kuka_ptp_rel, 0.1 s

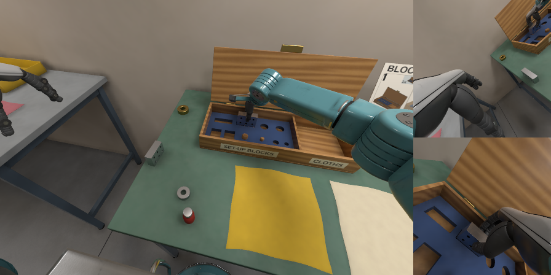R joints 90 6 -93 54 -125 60 -121, 675 -41 67, -1 0 -100, 100 0 -1, 20, tips 15 30 124, 21 64 125, 4 65 125. L joints 12 64 47 127 79 -112 18, 345 451 266, 0 0 -100, -100 0 0, 96, tips 15 12 123, 21 -106 124, 4 -106 125. Torso joints 301. Base. Head 12 48. Camera 149 17 495, 66 14 -74, 21 -98 0

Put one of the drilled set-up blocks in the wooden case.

R: PTP_REL {A1 -0.19, A2 -0.05, A3 -0.09, A4 -0.15, A5 -0.11, A6 -0.21, A7 0.04}
R: GRIP(4.3)
